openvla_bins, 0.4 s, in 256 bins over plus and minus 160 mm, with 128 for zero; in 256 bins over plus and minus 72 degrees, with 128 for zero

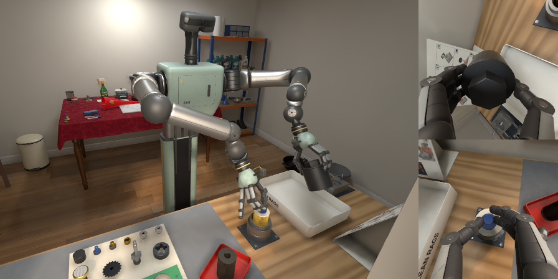R 196 248 859, 41 90 -13, -73 24 -65, 15, tips 0 -17 145, 23 11 146, 0 16 148, -23 96 135. L 411 114 897, 29 94 -16, -62 31 72, 84, tips 0 51 144, 23 -46 146, 0 -51 146, -23 -43 146. Base. Camera 710, 5 -91 -42

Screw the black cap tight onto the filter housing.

128 126 127 128 128 128 35 128 125 129 128 129 128 128 131 129 128 123 132 128 128 128 128 128 128 139 128 128 128 128 128 128 128 128 128 128 128 128 128 128 128
